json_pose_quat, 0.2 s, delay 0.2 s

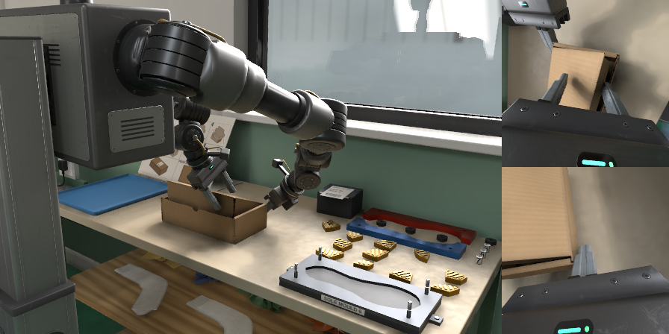R 600 -26 848, -1 71 -71, 99 8 7, 0. L 461 11 917, 45 -23 -86, -89 -7 -44, 64. Base. Camera -444 -859 1346, 73 63 -26, 65 -76 1
{"right": {"position": [0.600, -0.026, 0.848], "rotation": [0.260, -0.616, -0.688, -0.282], "gripper": 0.000}, "left": {"position": [0.461, 0.011, 0.917], "rotation": [0.077, -0.689, 0.677, -0.249], "gripper": 0.064}, "base": [0.000, 0.000, 0.000]}

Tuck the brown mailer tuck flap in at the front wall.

{"right": {"position": [0.600, -0.026, 0.847], "rotation": [0.260, -0.616, -0.688, -0.281]}, "left": {"position": [0.463, 0.011, 0.913], "rotation": [0.082, -0.688, 0.676, -0.252], "gripper": 0.063}}
